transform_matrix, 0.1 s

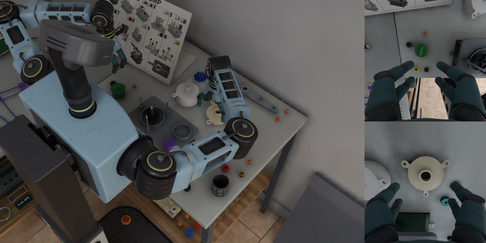R 525 -54 68, -2 0 -100, 4 -100 0, 97, tips 18 -57 131, 19 57 132, -19 57 131, -19 -57 131. L 344 285 202, 0 0 -100, 0 -100 0, 42, tips 18 29 131, 19 -29 131, -19 -29 131, -19 29 131. Base. Camera -216 -598 1230, 43 41 -81, 69 -72 0
right matrix: 0.999 0.044 -0.022 0.525 0.043 -0.999 -0.005 -0.054 -0.022 0.004 -1.000 0.068; gripper: 0.097; thumb: 0.018 -0.057 0.131; index: 0.019 0.057 0.132; middle: -0.019 0.057 0.131; ring: -0.019 -0.057 0.131
left matrix: 1.000 0.001 0.003 0.344 0.001 -1.000 -0.002 0.285 0.003 0.002 -1.000 0.202; gripper: 0.042; thumb: 0.018 0.029 0.131; index: 0.019 -0.029 0.131; middle: -0.019 -0.029 0.131; ring: -0.019 0.029 0.131
base: 0.000 0.000 0.000

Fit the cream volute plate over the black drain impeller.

right matrix: 0.999 0.047 -0.002 0.530 0.047 -0.999 0.004 -0.056 -0.002 -0.004 -1.000 0.053; gripper: 0.098; index: 0.019 0.057 0.131; middle: -0.019 0.056 0.131; ring: -0.019 -0.056 0.131
left ring: -0.019 0.028 0.132
